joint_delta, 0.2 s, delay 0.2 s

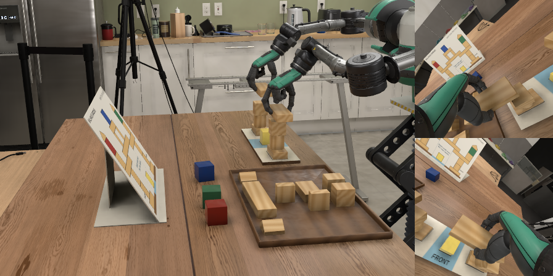R joints 81 90 -79 123 65 -57 41, 466 -350 220, 0 0 -100, 100 -1 0, 46, tips 15 15 125, 24 76 125, 7 76 125, -10 42 56, -22 41 51. L joints 79 11 -82 101 37 -94 83, 466 -92 193, 0 1 -100, -100 1 0, 46, tips 15 -15 124, 24 -76 125, 6 -76 125, -10 -42 56, -22 -42 51. Torso joints 258. Base. Camera 872 1543 580, -10 -96 -28, -99 11 -2

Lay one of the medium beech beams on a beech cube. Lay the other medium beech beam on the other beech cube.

R475574470421583607339485t501516498i499493499m500492498r500500500l500500500 L534354465367517510542485t501485498i499507499m500507498r500499500l500500500 B500500500
